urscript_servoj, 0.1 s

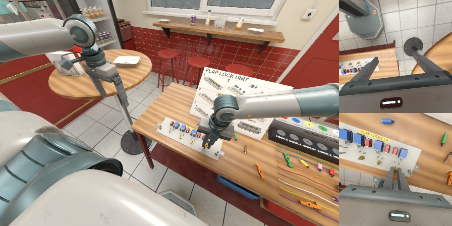R joints 99 14 -109 122 -91 71 98, 435 2 53, 0 0 -100, 15 -99 0, 15. L joints 13 101 4 134 109 -94 44, 348 449 230, 0 0 -100, 0 100 0, 128. Torso joints 711. Base. Camera 124 40 575, 59 32 -74, 48 -88 0
servoj([1.7284, 0.2481, -1.9018, 2.1234, -1.5946, 1.2436, 1.7044]) # right
rq_move(226) # right
servoj([0.2196, 1.7633, 0.0696, 2.3467, 1.9090, -1.6418, 0.7745]) # left
rq_move(0) # left
set_torso([0.711])
set_base([0.000, 0.000, 0.0000])

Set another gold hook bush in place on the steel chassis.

servoj([1.7168, 0.2451, -1.9096, 2.1195, -1.6091, 1.2397, 1.7072]) # right
rq_move(255) # right
set_base([0.000, 0.000, 0.0002])
